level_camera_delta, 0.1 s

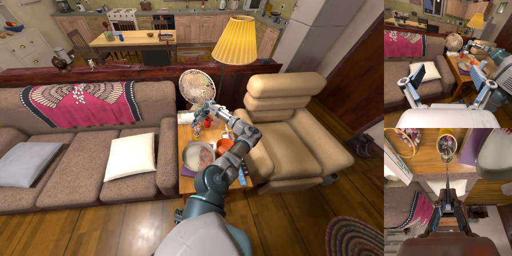R 6 737 641, -52 86 -5, 10 0 -100, 8. L -478 383 -129, 25 7 97, 96 -17 -24, 96. Base. Head -72 50. Camera 914, 0 77 64, 100 0 0

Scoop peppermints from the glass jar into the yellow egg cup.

R507491501499500507492 L499500500500500500500 B500500500 E501500
